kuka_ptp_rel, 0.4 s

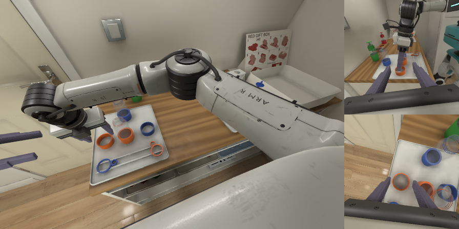R joints 94 -16 -99 66 -100 79 79, 478 166 930, 29 3 -96, 10 -100 0, 73. L joints 53 82 -64 85 -20 76 -98, 436 311 1021, 14 -94 -32, -99 -15 0, 72. Torso joints 374. Base. Head -20 49. Camera 143 -27 1341, 62 -23 -75, -34 -94 0

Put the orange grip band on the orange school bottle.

R: PTP_REL {A1 -3.35, A2 -1.00, A3 -2.72, A4 -1.63, A5 -2.10, A6 -2.77, A7 0.49}
